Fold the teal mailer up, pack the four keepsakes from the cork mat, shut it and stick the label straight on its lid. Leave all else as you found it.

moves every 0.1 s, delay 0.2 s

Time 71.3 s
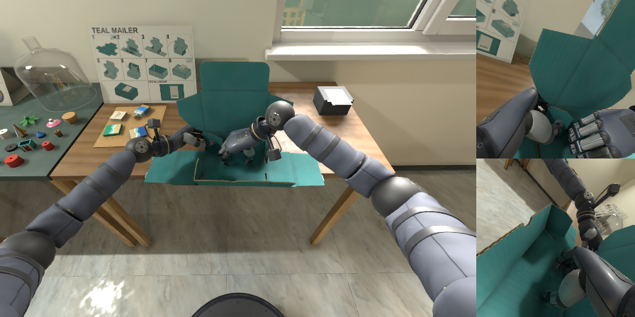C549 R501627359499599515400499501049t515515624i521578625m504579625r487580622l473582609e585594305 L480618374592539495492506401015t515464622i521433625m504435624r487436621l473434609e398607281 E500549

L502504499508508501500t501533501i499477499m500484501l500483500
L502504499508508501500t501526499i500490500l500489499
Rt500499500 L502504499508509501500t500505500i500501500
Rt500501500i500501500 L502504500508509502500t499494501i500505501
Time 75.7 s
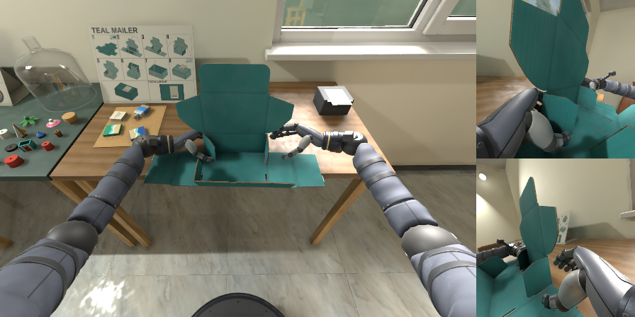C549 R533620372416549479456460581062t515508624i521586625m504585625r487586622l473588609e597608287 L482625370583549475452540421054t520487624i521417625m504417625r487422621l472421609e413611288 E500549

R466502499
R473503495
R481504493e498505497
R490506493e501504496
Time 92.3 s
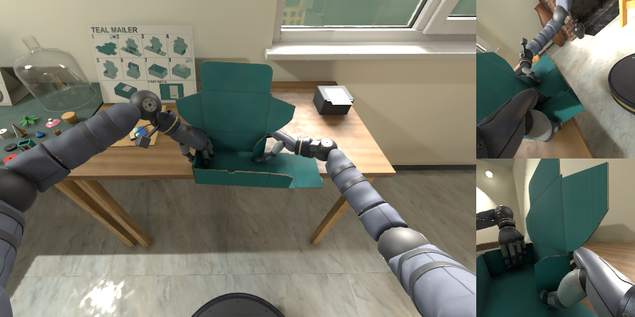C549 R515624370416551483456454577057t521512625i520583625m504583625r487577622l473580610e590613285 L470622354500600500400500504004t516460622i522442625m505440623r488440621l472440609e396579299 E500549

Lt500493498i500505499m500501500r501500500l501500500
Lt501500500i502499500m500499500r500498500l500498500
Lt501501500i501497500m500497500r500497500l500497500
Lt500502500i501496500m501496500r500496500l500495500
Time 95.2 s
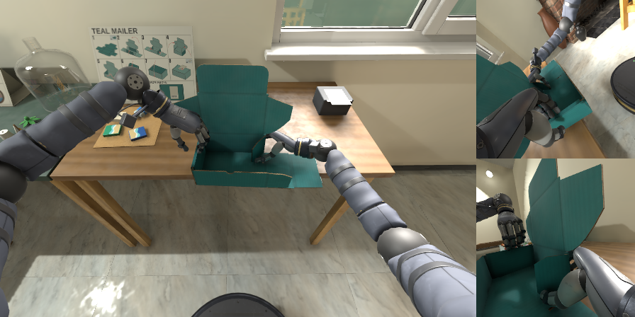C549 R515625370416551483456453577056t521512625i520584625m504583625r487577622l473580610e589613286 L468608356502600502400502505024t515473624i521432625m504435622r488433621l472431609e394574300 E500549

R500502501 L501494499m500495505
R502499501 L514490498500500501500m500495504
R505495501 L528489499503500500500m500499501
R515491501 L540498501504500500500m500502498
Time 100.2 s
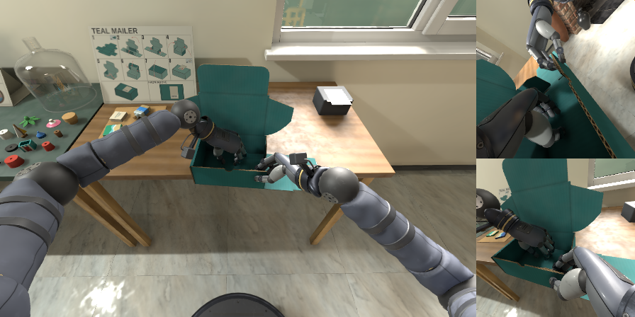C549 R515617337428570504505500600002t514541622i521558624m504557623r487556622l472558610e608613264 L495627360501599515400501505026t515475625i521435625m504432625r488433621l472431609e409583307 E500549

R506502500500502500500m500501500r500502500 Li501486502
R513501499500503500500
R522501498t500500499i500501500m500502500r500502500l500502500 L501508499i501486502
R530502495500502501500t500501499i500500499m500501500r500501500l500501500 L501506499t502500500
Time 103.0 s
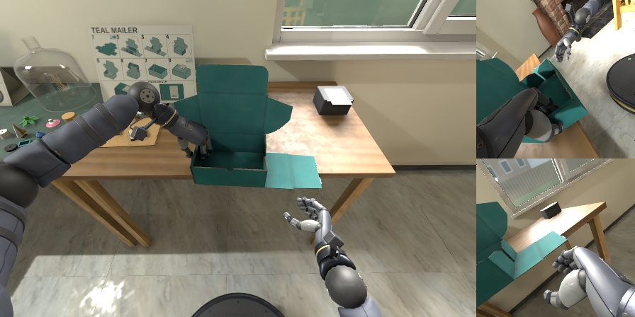C549 R543636321439544566573500568048t514515624i521578625m504578625r488579622l473581609e577622196 L470617354500600500400500509006t515464624i521443625m504442625r488444622l473445610e397578300 E500549

L500501500m500509496
R502500509500499500500 Lt504469484i499518492m500510495r501505498l500502499
R504500522500498500500 Lr501504499
R504494527500496500500
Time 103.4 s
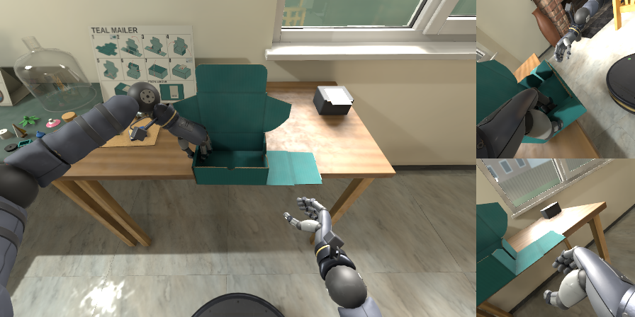C549 R543636322438544566573500568048t514515624i521578625m504578625r488579622l473581609e578623198 L470617354500600500400500509003t516461624i522442625m504443625r487444621l472445609e397578300 E500549

R503484522500495500500t501499500i500501500m500501500r500501500l500501500
R500472514500494500500t501498500i500502500m500502500r500502500l500502500e533499530
R496461506501493500500t500499500i500501500m500501500r500501500l500501500e535495528
R492458503503491498500t500496500i500504500m500504500r500504500l500503500e535491527
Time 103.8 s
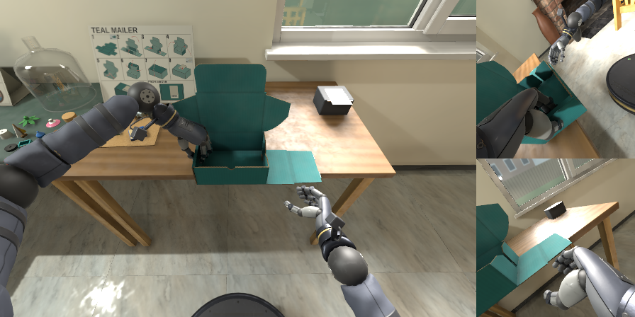C549 R544631331434543562569500573049t515515624i521578625m504579625r488579622l473581609e590625211 L470617354500600500400500509003t516461624i523442625m504443625r488444621l472446609e396578300 E500549

R490462503505488495500t500499500i500501500m500501500r500501500l500501500e535487528
R490471505508484491500t500499500i500501500m500501500l500501500e538482529
R491479506511482486500e542476530 Lt502469485r500504498l501501500
R491483506513481483500
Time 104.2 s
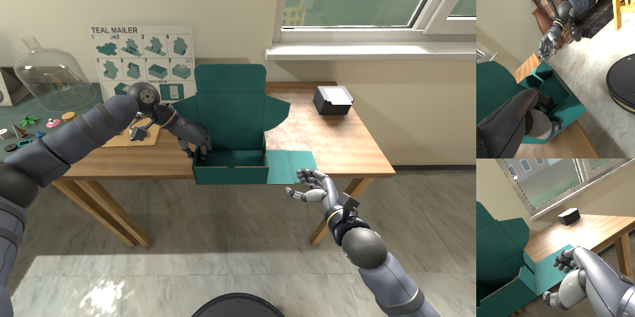C549 R540614333427544552553489584054t515513624i521581625m504581625r488582622l472583609e605620224 L470617354500600500400500509003t516461624i523442625m504443625r488444621l472446609e397578300 E500549

R491485507513480482500i500501500m500501500l500501500
R489486508512480481500t500498500i500502500m500502500r500502500l500502500
R486487508511481480500
R485487508510482480500
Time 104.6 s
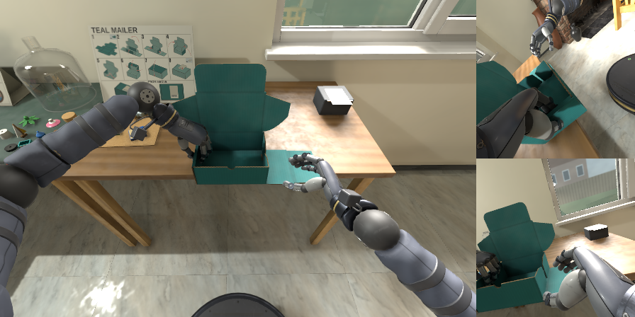C549 R536608335427554541525465590054t515512624i521581625m504581625r488582622l472584609e622606239 L470617354500600500400500509003t516461624i523442625m504443625r488445621l473446609e396578300 E500549

R485489509508483481500
R488492507506487485500
R493495504503493491500
R497498501501497497500
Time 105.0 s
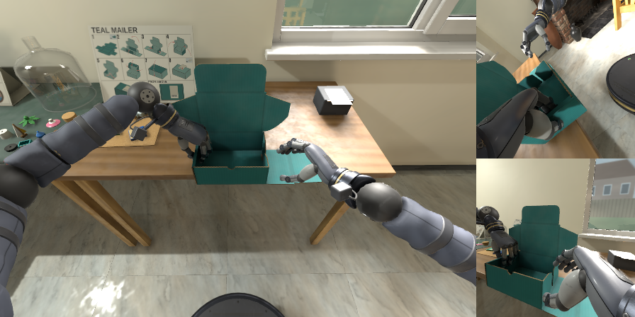C549 R530603338435569531490451587057t515511624i521583625m504583625r488583622l472585609e629592256 L470617354500600500400500509003t516461624i523442625m504443625r488445621l473446609e397578300 E500549

hold
hold
R499499501501498499500
R495499505503491493500t500499500i500501500m500501500r500501500l500501500
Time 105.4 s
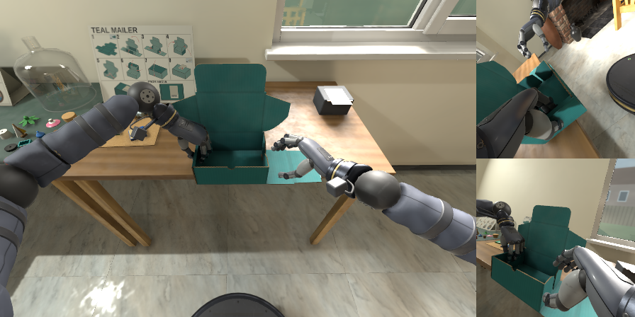C549 R529603339437572530483450585057t515511624i521583625m504583625r488583622l472585609e629590258 L470617354500600500400500509003t516461624i523442625m504443625r488445621l473446609e396578300 E500549

R492499509505483487500
R491498512507479484500t500499500l500501500e501468532
R491497513507478484500e497472532
R490499512506477484500e493475533
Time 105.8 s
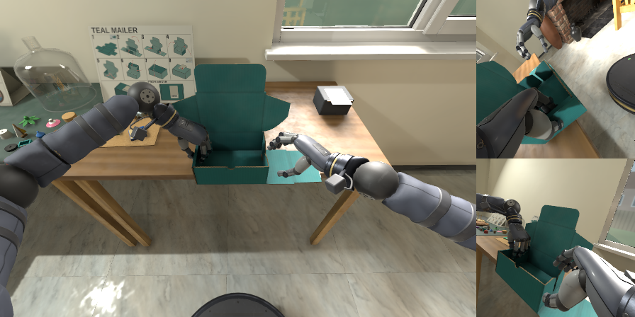C549 R527603341443578524463449578058t515510624i521583625m504584625r488584622l472586609e630581267 L470617354500600500400500509003t516461624i523442625m504443625r488445621l473446609e397578300 E500549

R490502511505476484500e488483533
R489504511503476485500
R489506510502476485500t500503500i500497500m500497500r500497500l500497500 Lt501469485i497519491m501509496l499501500
R489508509501476484500t500506500m500499500
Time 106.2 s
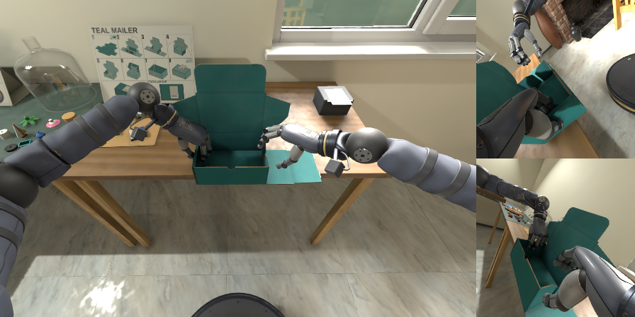C549 R523604347458590511425459551059t515510624i521584625m504584625r488584622l472587609e625574282 L470617354500600500400500509003t516461624i523442625m504443625r488445621l473446609e397578300 E500549

R489510509501476484500t500502500m500498500r500498500
R491513510501478483500
R492516510501480482500t500502500i500497500m500497500r500497500l500497500
R494518509501483482500t500506500m500499500
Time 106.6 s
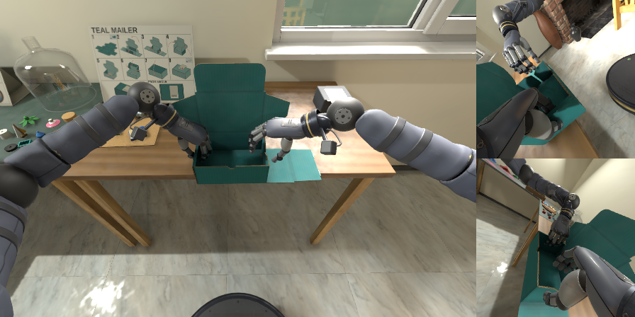C549 R519609350479598501404479520053t515513624i521581625m504582625r488582622l472584609e612574296 L470617354500600500400500509003t515461624i518442625m505443625r488445621l472446609e397578300 E500549

R496518507501486484500t500502500m500498500
R498513505501491490500t500508499i500496500m500497500
R499507503500496495500t500499500i501500500m500498500
R500503501500499498500
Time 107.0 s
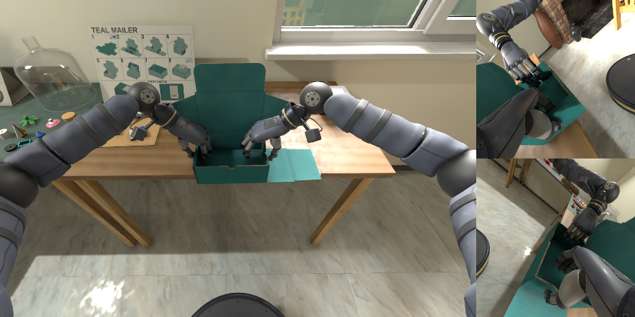C549 R518616353501600500400501499046t515517624i521578625m504579625r488579622l472581609e602572305 L470617354500600500400500509003t515461624i518442625m505443625r488445621l472446609e397578300 E500549

Ri500502500
hold
Rt500499500
R500498500 Lt501475489i502516493m500507496r500503499l501500500
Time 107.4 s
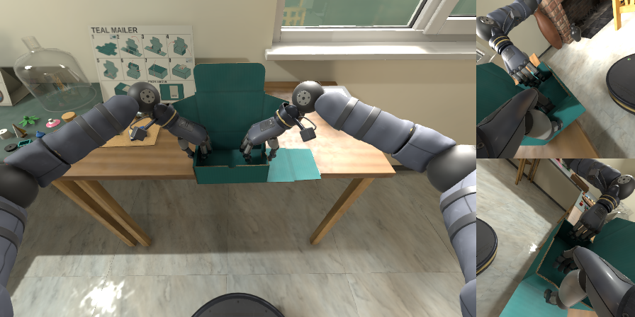C549 R518616353503600500400503498047t515516624i521578625m504578625r488579622l472581609e601572306 L470617354500600500400500509003t515461624i518442625m505443625r488445621l472447609e397578300 E500549

R503483499500501500500e504489500 Lt500490497i501506498m500503499r500501500l501500500
R506466499499502501500e508482499 Lt500501500i499499500m500499500r500499500l500499500
R513467498498507505500 Lt500502500i499498500m500498500r500498500l499498500
R518478496496513508500 Lt500503500i499497500m500497500r500496500l499496500
R522489496495519511500 L500497500t500504500i499497500m500496500r500496500l500495500
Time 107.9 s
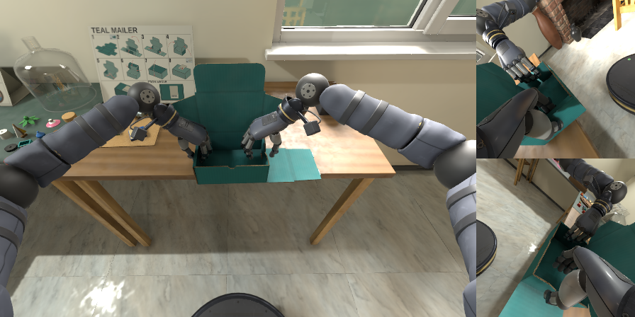C549 R520607353501600499400501500047t515516624i521578625m504578625r488579622l472581609e604567305 L470617354500600500400500509006t515463624i518441625m504442625r487444621l472446609e397578300 E500549

R522496495494522514500 L500492500t500512500i500488500m500489500r500488500l500488500
R521501493493524515500 L501482500500499500500t500519500i501485500m500482500r500483500l500482500
R518503491493524516500 L502473500500497500500t500524500i502480500m500478500r500478501l500475501
R515506488493524516500e529504462 L505471500500492500500i502485500l501482500e496485501
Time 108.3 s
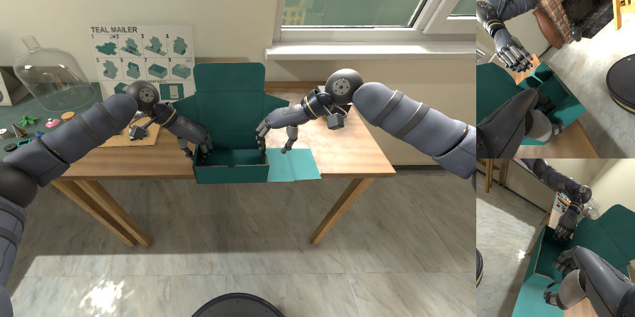C549 R528603351482598494406485530048t515516624i521578625m504578625r488579622l472581609e618569292 L470615354500600500400500508022t515471624i518433625m504434625r487435621l472437609e396576300 E500549

R513509485493524515500e526499462 L507476500500485500500i502491500r500489500l502491499
R511511483493525515500 L509485500500478500500l501495499
R510511483493525515500 L510493500501474499500
R510510484493523514500 L510497500501473499500
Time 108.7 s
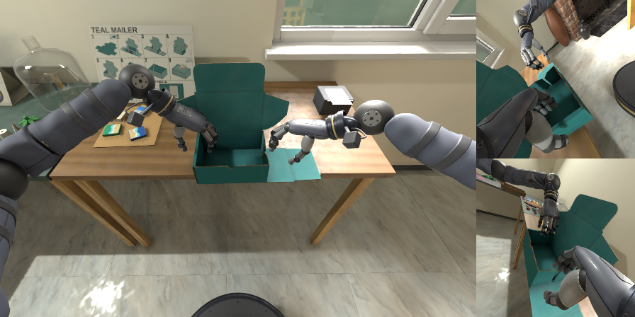C549 R534605345458591495429470563048t515516624i521578625m504578625r488579622l472581609e629570275 L472604354500600500400500492061t515491624i520415625m504415625r487415622l473416610e394571300 E500549

R509509485494520513500 L510498501501475499500
R507508487495518512500e509502474 L509499501500477499500l500499499
R506507488495516511500e505510476 L508500501500480499500
R505507489496514510500e503516476 L507500501500483499500l500500499
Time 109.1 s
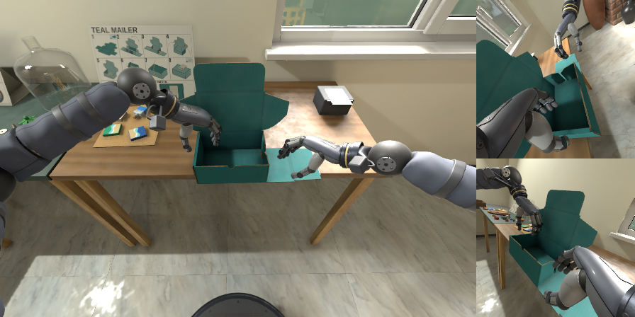C549 R537609339440580505460465585048t515516624i521578625m504578625r488579622l472581609e635569262 L477603355501600501411501455062t515492624i521415625m504415625r487414622l472412610e392570299 E500549

R505506490496514509500e501519476 L506500501500484500500l500501500
R505507491496514508500 L506501501501483500500
R505509492496515509500 L506502502501482500500
R505510492496515510500 L506503502500482500500
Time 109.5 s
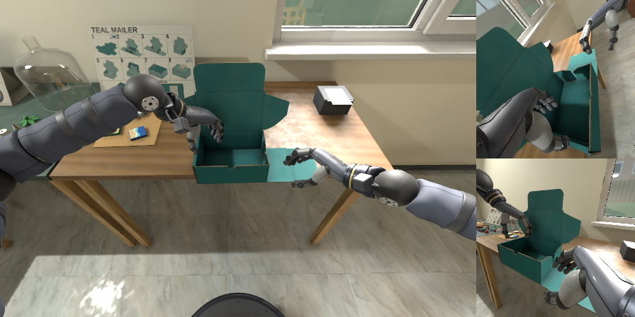C549 R539611334431571514485467593048t515516624i521578625m504578625r488579622l472581609e636577252 L480603355501600502426502433062t515492624i521415625m504415625r487414622l472412609e393570300 E500549

R505512493495517511500 L508503503500480499500
R506516493494521513500 L509504503500475499500
R507520493493524514500 L509509503501474500500
R506521493493525515500 L508517503501478500500e517508509
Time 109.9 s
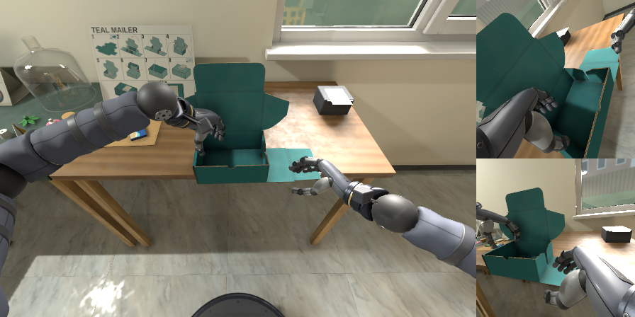C549 R541616332426561527513473595048t515516624i521578625m504578625r488579622l472581609e630593237 L483604357502600502449503414062t515492624i521415625m504415625r487414622l472413609e398572303 E500549

R505523494493524515500 L506528502500485500500e512512504
R505525494493523514500 L502537501500492500500e508517499
R505526496494519511500 L500539501500497500500e503519495
R504527498496513508500 L500534500500499500500e502516495
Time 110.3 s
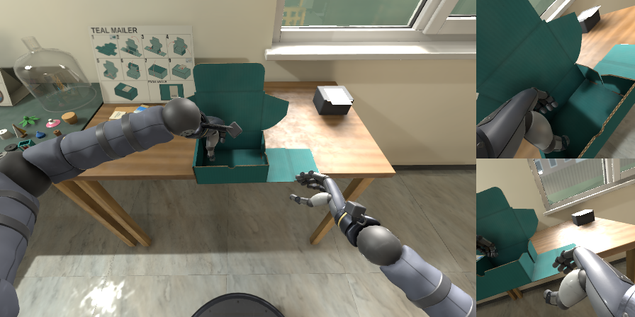C549 R544625330427549548550490586048t515516624i521578625m504578625r488579622l472581609e609615217 L486613358501600503476503403062t515492624i521415625m504415625r487414622l472413609e403578305 E500549

R503524500498507505500 L500528500e500512495
R502517502 L500522500
R501508502 L500514500
R500504501
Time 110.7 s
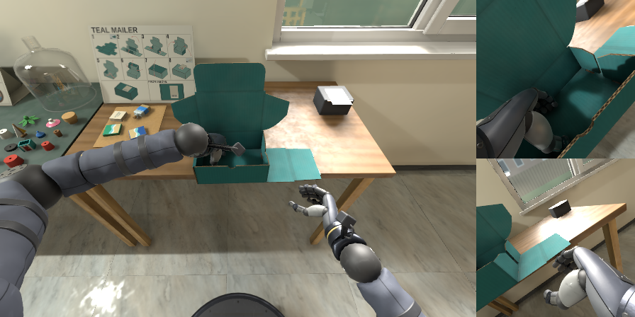C549 R547635330431544558565500576048t515516624i521578625m504578625r488579622l472581609e597621210 L486627358501600503477504403063t515493624i521415625m504415625r487414622l472413609e404583303 E500549

hold
R499501502
Lt502498501
R500500508 Lm500499501
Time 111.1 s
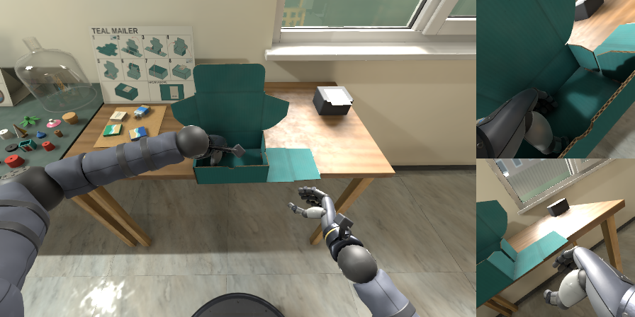C549 R547636330431544558565500576048t515516624i521578625m504578625r488579622l472581609e597621211 L486627359501600502477503403063t514493624i521415625m504415625r487414622l472413609e404583304 E500549

R500500519 Lt502497501
R499496523t500497500i500502500m500502500r500502500l500502500
R500489520500499500500 Lm499499500
R499482512500497500500t500498500 Lt503497501
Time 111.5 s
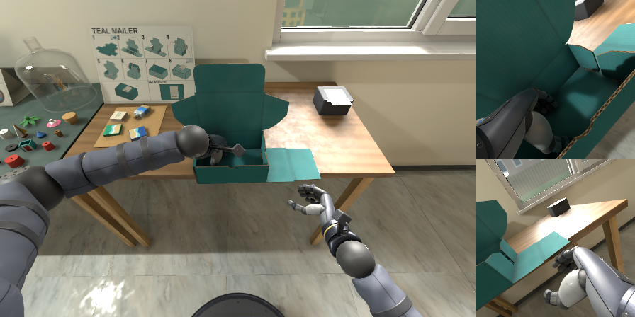C549 R546635336431543558565500576048t515515624i521579625m504578625r488579622l472581609e597623217 L486627359501600502477502403062t514493624i521415625m504415626r487414622l472413609e404583304 E500549

R498473505500496500500e524489519
R496468502500495500500t500497500i501504500m500503500r500503500l500503500e526486518
R494467501501493500500i501505500e524486517 Lm501500500
R492469500504491499500t500499500i501503500m500501500r500501500l501500500e523485517 Lm501501500
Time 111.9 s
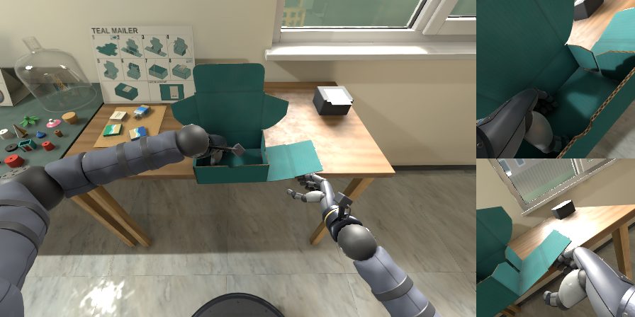C549 R545625339428543554560500580053t515513624i521580625m504580625r488581622l472583609e606619225 L486627359501600502477502403062t514492625i521415625m503414626r487414622l472413609e404583304 E500549

R491473502507489495500r500499500 Lt502497500i500502500
R491478504509486490500i500498500l500499500 Lt501493500i500504500m500502500
R491483505511483486500i500498501 Lt501488499i500506500m500504499
R491485507513481484500 Lt501490500i500504500m500503500
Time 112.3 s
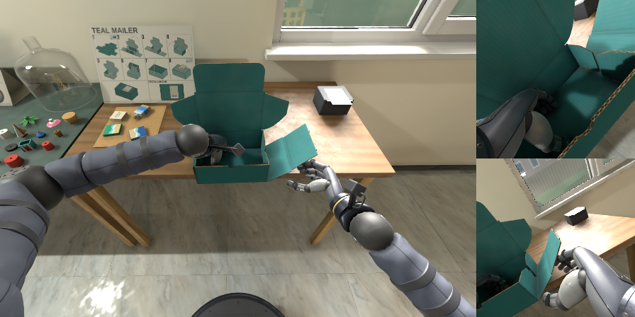C549 R542614338424543548549491587056t515512624i521584625m504582625r488582622l473584609e616612234 L486627359501600502477502403062t514492625i521416625m504414626r487414622l472413609e404583304 E500549

R490486508514480483500i501499500 Lt501492500i501500500m500501500
R488487508513480483500t500499500i501501500m500501500r500501500l500502500 L498512501t502495500i500498500m500499500
R486488508512481482500 Lt502497500i500497500
R485489509511482481500 Lt502498500m500498500
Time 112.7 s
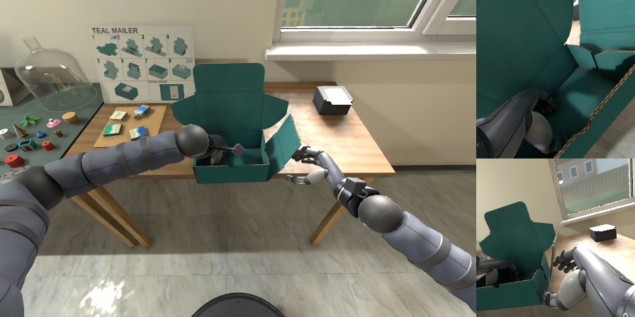C549 R537607341424556534513462592055t515512624i521581626m504582625r488582622l472584609e628596247 L486627358501600502477502403057t513491624i521419625m504417625r487414622l472413609e404583304 E500549

R484490509509484482500r500501500 Li500498500
R488492508507488486500i500501500 Lt501498501
R493495505504492491500i500502500
R497498503502496496500 Lt501498501i500499500
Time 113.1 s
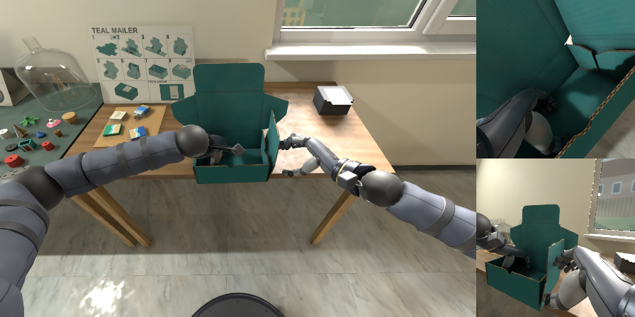C549 R531603343434570526481450585056t515511624i521582626m504582625r488583622l472586609e631583261 L486627359501600502477502403060t514492624i521417625m504416625r487414622l472413609e404583304 E500549

hold
hold
Ri500501499 Lm500499500
Lt501499500
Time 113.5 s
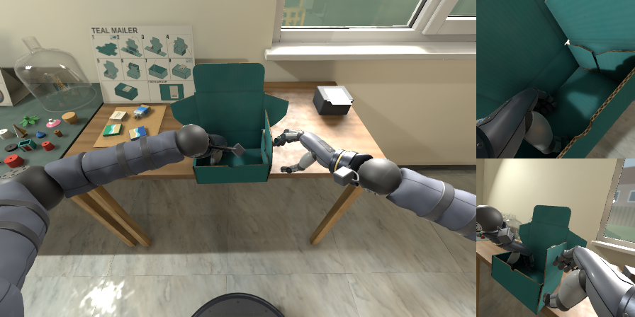C549 R531602343435572525476450583057t515511624i521583625m504582625r488583622l472586609e632581263 L486627359501600502477502403061t514492624i521416625m504416625r487414622l472413609e404583304 E500549

R499501502
R498501503
Li500499500
hold
Ri500500501
hold
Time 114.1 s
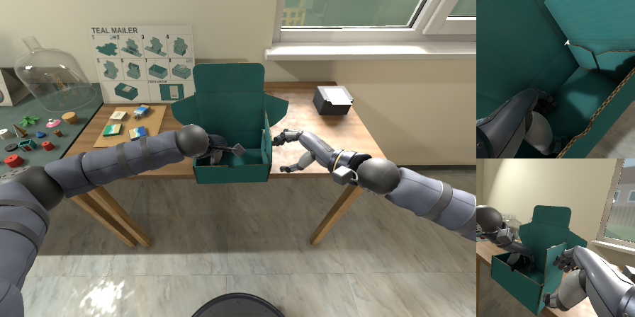C549 R530602344435572525476450583057t515511624i521583625m504582625r488583622l472586609e631581264 L486627359501600502477502403062t514492624i521415625m504415625r487414622l472413609e404583304 E500549

R497501503501496497500t500498500i500501501m500502500r500501500l500501500
R492500506505488490500e499483518
R488499508507482485500r500501500e496477527
R487499508508480484500i501502500
R487500509507480484500t501500500
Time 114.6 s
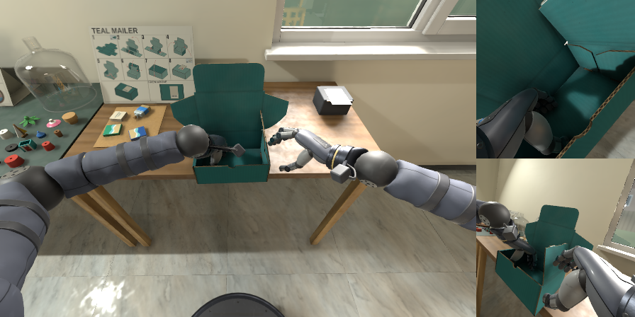C549 R527602346443580519454449573059t514509624i520583626m504584625r488584622l472587609e630575270 L486627359501600502477502403062t514493624i521415625m504415625r487414622l472413609e404583304 E500549

R488502509506479484500
R488504509504478484500i501503499
R487506510503476485500
R487508510502476485500t500502500i500501500r500497500l500497500
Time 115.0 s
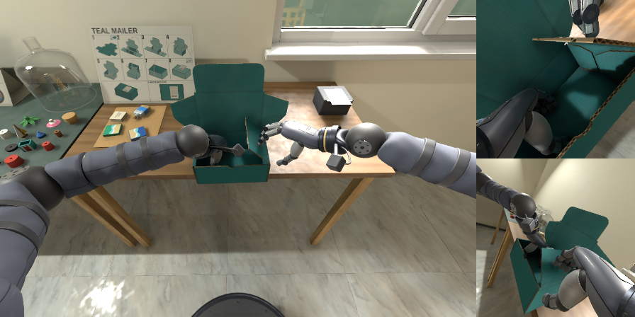C549 R523604349458590510423459549060t515509624i521584625m504584625r488584622l472587609e626567283 L486627359501600502477502403062t514493624i521415625m504415625r487414622l472413609e404583304 E500549

R488510511501477484500t500510500i500496500m501498500
R490513511501478483500t501519498i499490500m501495500r500498500
R491516511501479483500t501526496i499486499m500493499
R492518510501481482500t501517497m500493500r500493500l500493500 Lt501499501
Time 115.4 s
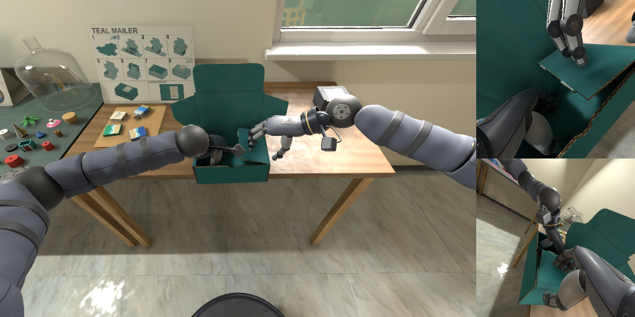C549 R519608352479598501404479518044t516520624i521577625m504580625r488582622l472584609e614568297 L486627359501600502477502403062t514492624i521415625m504415625r487414622l472413609e404583304 E500549

R493520510501485483500t500508499i500496500m500495500r500491500l500491500
R493520509501488486500t499503499i501500500m500499500 Lt503499501
R495516506501493491500t499501500i500503500 Lt503499501
R497510504500497496500t499501500i500504500m500502500 Lt503499501
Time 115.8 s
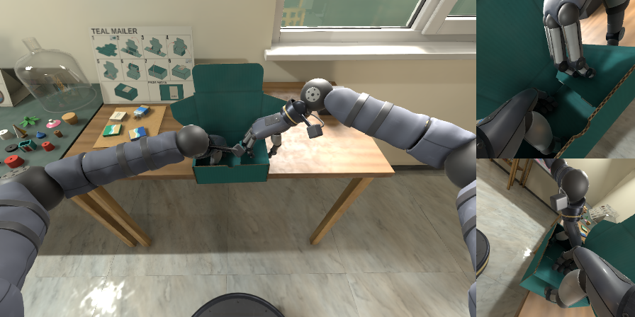C549 R518614355499600500400499498038t516520624i521572625m504575625r488574622l472576609e601566307 L486627359501600502477502403062t513492624i521415625m504415625r487414622l472413609e404583304 E500549

Rt499502501i500503501m500502501
Rt499501500i500502501 Lt503499501
hold
Rt500501500
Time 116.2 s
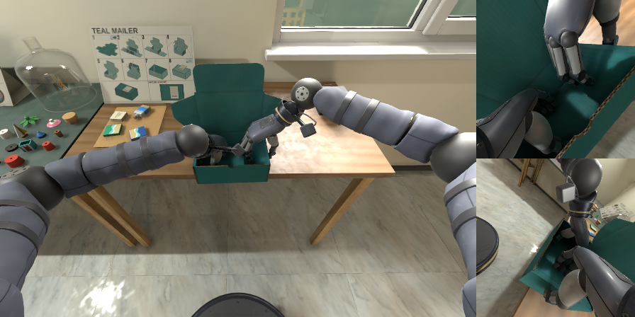C549 R518616356502600500400502494046t516516624i521577625m504578625r488573622l472575609e599566309 L486627359501600502477502403062t514492624i521415625m504415625r487414622l472413609e404583304 E500549

R500504501500502499500t500501500
R501505501500508499500t500501500 Lt503498501
R502506501500513500500t500501500i500501500m500501500r500501500l500501500e509497495
R502507501500512500500t501500500e509496495
R502508502500507500500t499501500i500495500m500495500r500499500l501499500
